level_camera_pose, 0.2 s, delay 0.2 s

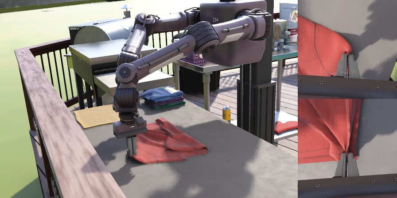R -130 549 1394, -1 100 0, -92 -1 -39, 2. L -98 543 1106, 0 100 0, -92 0 -39, 2. Base. Camera 1375, -2 30 95, 100 7 0
R467637599499600500408499461002 L476636527500600500408500461002 B500500500

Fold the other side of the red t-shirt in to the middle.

R468635599496600499408496461001 L478630528496600498408496461000
